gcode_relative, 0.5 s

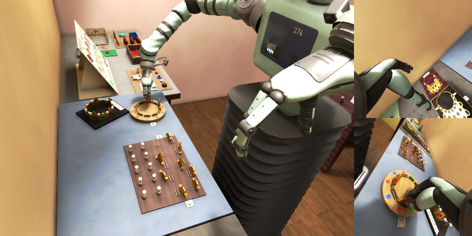R 384 -378 58, -1 0 -100, 46 89 0, 0, tips 13 32 104, 20 44 106, 6 47 105. L 420 372 462, 0 0 -100, -100 0 0, 81, tips 13 10 103, 18 -89 104, 3 -90 105. Base. Camera 615 533 651, -31 -73 -61, -94 34 6

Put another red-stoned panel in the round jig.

T1 G91 G1 X-0.5 Y0.1 Z-2.4 A0.0 B0.0 C0.0 S0.1
T1 M100 (thumb) -0.5 -4.8 1.7
T1 M100 (index) 0.9 2.0 0.1
T1 M100 (middle) 0.3 1.8 0.8
